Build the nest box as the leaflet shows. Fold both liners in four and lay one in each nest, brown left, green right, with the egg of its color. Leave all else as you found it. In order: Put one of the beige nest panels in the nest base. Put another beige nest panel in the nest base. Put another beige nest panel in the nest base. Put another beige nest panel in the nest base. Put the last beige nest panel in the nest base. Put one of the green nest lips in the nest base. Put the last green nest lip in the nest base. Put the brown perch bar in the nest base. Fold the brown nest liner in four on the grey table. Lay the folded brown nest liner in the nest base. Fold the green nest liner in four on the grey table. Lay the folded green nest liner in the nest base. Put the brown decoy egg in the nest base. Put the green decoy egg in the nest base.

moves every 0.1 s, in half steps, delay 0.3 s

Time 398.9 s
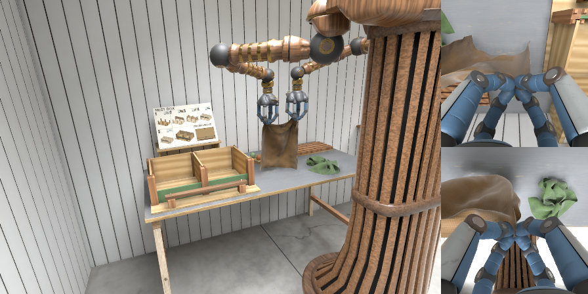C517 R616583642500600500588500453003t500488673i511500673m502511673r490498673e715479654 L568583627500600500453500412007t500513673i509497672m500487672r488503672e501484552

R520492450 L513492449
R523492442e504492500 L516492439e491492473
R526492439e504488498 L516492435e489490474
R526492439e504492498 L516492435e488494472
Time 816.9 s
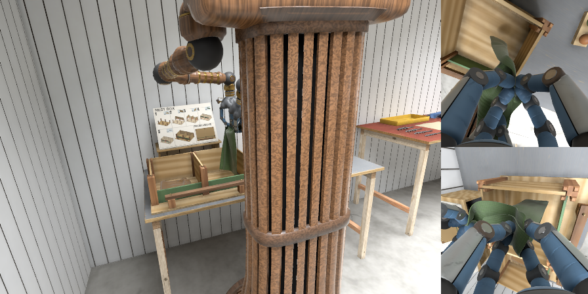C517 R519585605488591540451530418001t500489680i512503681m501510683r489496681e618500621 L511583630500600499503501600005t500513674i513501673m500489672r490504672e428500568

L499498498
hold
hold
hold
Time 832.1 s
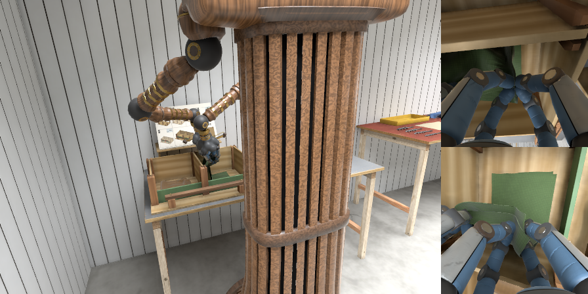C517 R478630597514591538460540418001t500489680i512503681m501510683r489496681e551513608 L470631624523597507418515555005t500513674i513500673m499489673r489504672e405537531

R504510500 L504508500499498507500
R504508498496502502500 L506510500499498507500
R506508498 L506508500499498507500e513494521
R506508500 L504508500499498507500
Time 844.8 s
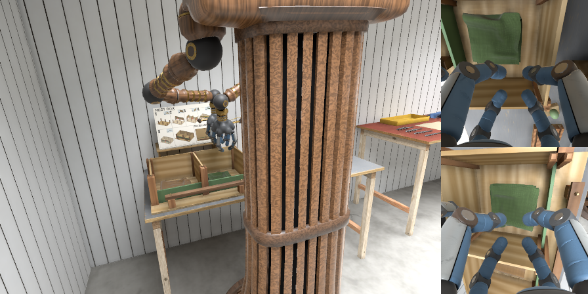C517 R497608595501596527454525415044t500468679i532500679m500532678r468500679e580498621 L487608628500600500412500547044t500531679i532500679m500468679r469500679e416521553

R506498504499502503500t500489500i511500500m500511500r489500500 L493494490500498500500
R509496507499506503500 L487492484
R514496513499508503500m500503500 L476486475500498500500
R519494520497510503500 L464482467500496500500
R526494526495514504500 L457478460500494500500
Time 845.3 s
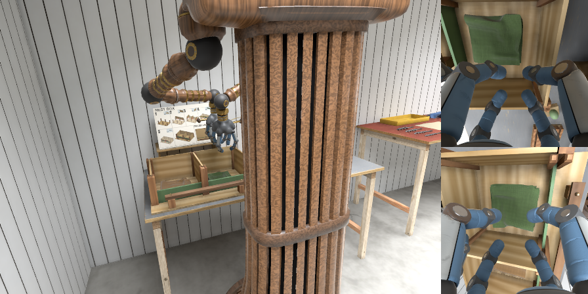C517 R498608596501596527452524416066t500457679i543500679m500543679r458500679e582498621 L485607626500600500412500547044t500531679i532500679m500468679r469500679e414521551

R530492531495518504500 L452476453498494501500e457486460
R535492537494520507500 L447474451498494501500
R540492544494522507500 L443472448498494501500
R553496558493528505500r503489500e572498502 L436472440498498501500m517506500
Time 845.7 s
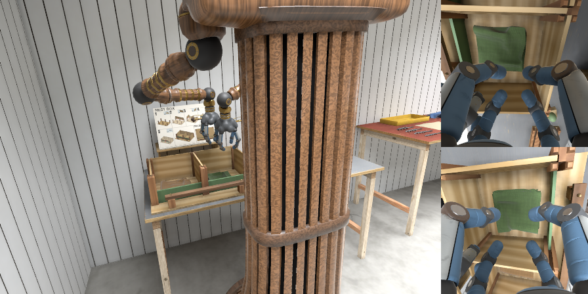C517 R502607600501597524444521419068t500456679i544500679m500544679r457501679e588498622 L477603619500600501410500544044t500531679i532500679m500468679r469500679e407520545

R566502574488538507500r506480501e596502501 L424472432501506497500m528510500
R498502494495502504500r508473502 L503502501503506497500t500501501m534514500r499500500
Rr509473501 Lm533514499
Rr507479500 Lt500501500m523512497
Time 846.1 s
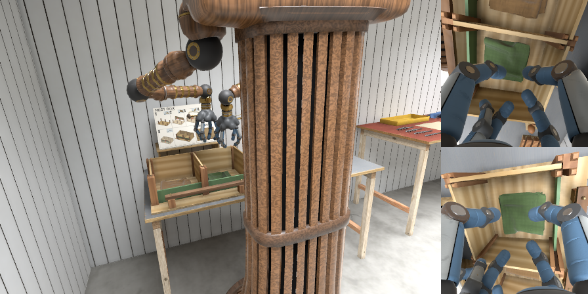C517 R504604603502596528444524421068t500456679i544500679m500544679r451522677e591495622 L471599613494600496405495531053t500531679i532500679m476459678r469500679e402516541

Rr504483500 L498500490m517508497
Rr503482499 Lm518508497
Rr503481499 L496502491m519508496
R512510512r502480499e527516502 L496510491e491510489
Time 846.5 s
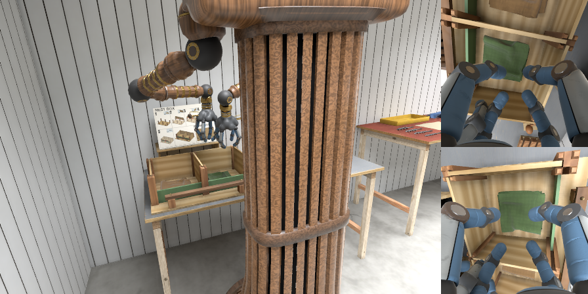C517 R502604601500596528447524419068t500456679i544500679m500544679r457508679e589495622 L472599615495600497405496530046t500533679i532500679m495467679r468500679e403517542

R513524514r502479499e527528502 L496524491m520508496e491524489
R513536514r502478499e525544502 L493538490m521507496e491538489
R513546514r502477499e524554501 L493546490e491546489
R512554512r501477498e524560501 L493556490m522507497e493552488
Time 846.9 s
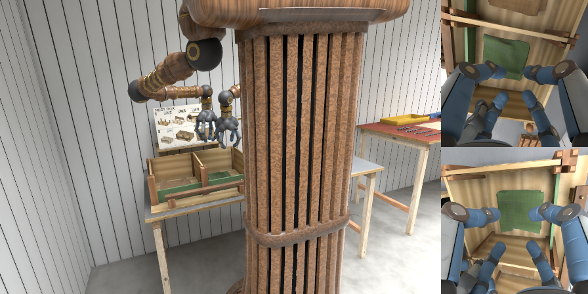C517 R502605601499596527447523418068t500456679i544500679m500544679r458506679e590496622 L472600615495600497405496530045t500533679i532500679m496468678r468500679e403517542

R513552514r502476498e526558500 L495554489m523507497e493552488
R511548515e527556502 L495550487m524507497e492548486
R511540515r502478498e527550502 L495542487m524508496e490542487
R513540514r501478497e527550502 L495544487m525508496e490542487
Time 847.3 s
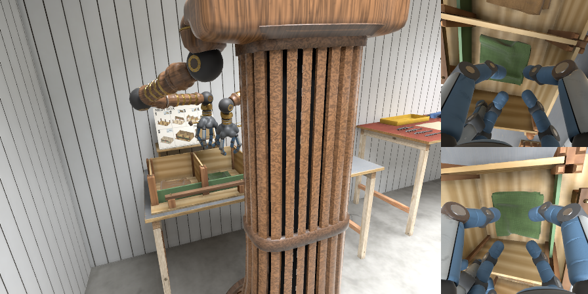C517 R502616601499596527448523418068t500456679i544500679m500544679r457502679e589505622 L472611615496600497404497529046t500533679i532500679m497468679r468500679e403527542

R513542516e529550501 L495544487e491544489
R511542517e529552501 L495544487m524508495e491546489
R511542517e529552501 L495546489m525507495e491546489
R511542517e529552501 L495546487504512498500e490544487
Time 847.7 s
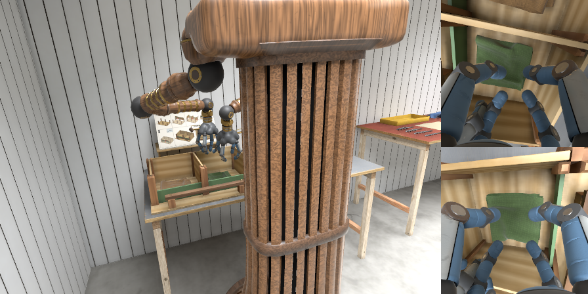C517 R502625600499596528448523418068t500456679i544500679m500544679r457500679e589515622 L472620615496600497404497529045t500533679i532500679m498468679r468500679e404536542

R511540517e529550501 L495544487m524505496e490542487
R511534517r500479499e529546501 L496536486e491540489
R511524517e529536503 L496526486e489532489
Lm523504496
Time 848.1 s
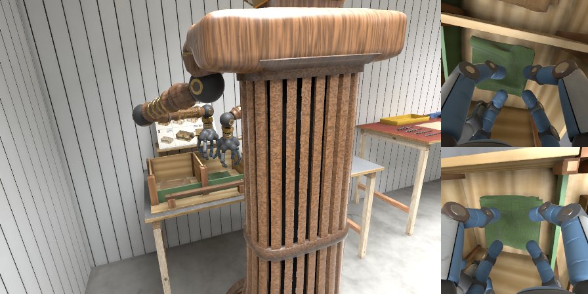C517 R502635600499596528448523418068t500456679i544500679m500544679r457500678e589525622 L472629615496600497404497528044t500533679i532500679m500469678r468500679e404546542

L496504486
Lm522503497
Rr499481498
Lm522502498
